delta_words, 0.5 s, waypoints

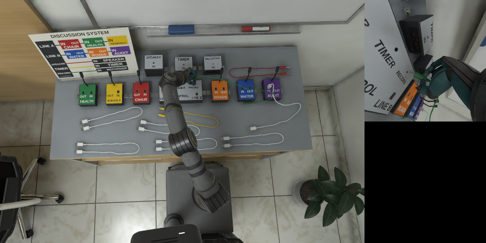R 90 1190 491, 69 70 -18, 13 13 98, 1, tips 15 28 90, 16 46 91, 5 38 53. Base. Camera 1280, 2 97 23, 100 -2 0

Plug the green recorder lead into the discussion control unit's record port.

R right 2 down 1 away 2 tipaway 0 close 1t502507496i501494497m500500500 B500501500
